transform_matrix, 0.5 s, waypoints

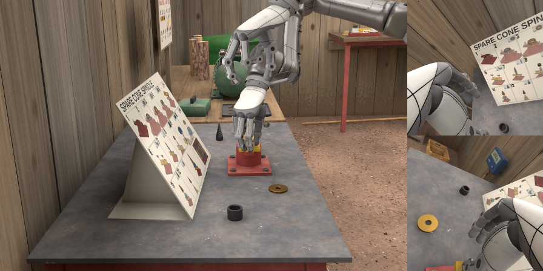R 611 5 97, 0 0 -100, 49 87 0, 38, tips 14 22 134, 26 76 135, 7 76 135, -11 43 71. L 621 189 308, 0 -1 -100, -94 -35 1, 54, tips 13 -16 134, 25 -86 136, 7 -86 135, -11 -44 72. Base. Camera 671 1179 474, 5 -96 -29, -100 -5 -3
right matrix: -0.870 0.494 0.001 0.611 0.494 0.870 -0.003 0.005 -0.003 -0.002 -1.000 0.097; gripper: 0.038; thumb: 0.014 0.022 0.134; index: 0.026 0.076 0.135; middle: 0.007 0.076 0.135; ring: -0.011 0.043 0.071
left matrix: 0.353 -0.936 -0.004 0.621 -0.936 -0.353 -0.005 0.189 0.004 0.005 -1.000 0.308; gripper: 0.054; thumb: 0.013 -0.016 0.134; index: 0.025 -0.086 0.136; middle: 0.007 -0.086 0.135; ring: -0.011 -0.044 0.072
base: 0.000 0.000 0.000

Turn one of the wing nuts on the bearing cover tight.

right matrix: -0.870 0.493 0.002 0.620 0.493 0.870 -0.003 0.013 -0.003 -0.002 -1.000 0.097; gripper: 0.020; thumb: 0.016 0.031 0.133; middle: 0.007 0.075 0.135
left matrix: 0.353 -0.936 -0.004 0.621 -0.936 -0.353 -0.007 0.189 0.005 0.006 -1.000 0.307; middle: 0.007 -0.087 0.135; ring: -0.011 -0.043 0.071
